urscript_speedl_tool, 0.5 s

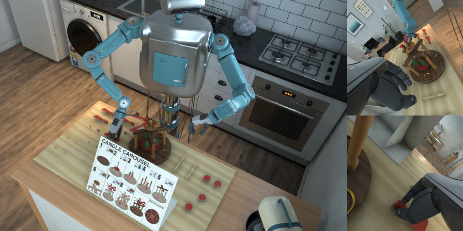R -224 1330 1125, 0 100 0, -51 0 -86, 1, tips 15 35 124, 16 59 126, 6 43 68. L 202 1084 983, 0 100 0, 99 0 -14, 21, tips 16 -29 125, 24 -64 125, 7 -65 126. Base. Camera 2264, 5 70 71, 100 -8 0

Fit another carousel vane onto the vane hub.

speedl(in_tool([0.003, -0.026, -0.098, 0.00, 0.00, 0.12]), a=5) # right
rq_move(255) # right
set_thumb([0.000, 0.000, 0.000]) # right
set_index([0.000, 0.000, 0.000]) # right
set_middle([0.000, 0.001, -0.008]) # right
speedl(in_tool([0.000, 0.000, 0.000, 0.00, 0.00, 0.00]), a=5) # left
rq_move(201) # left
set_thumb([0.000, 0.000, 0.000]) # left
set_index([0.000, 0.000, 0.000]) # left
set_middle([0.000, 0.000, 0.000]) # left
set_base([0.000, 0.000, 0.000])
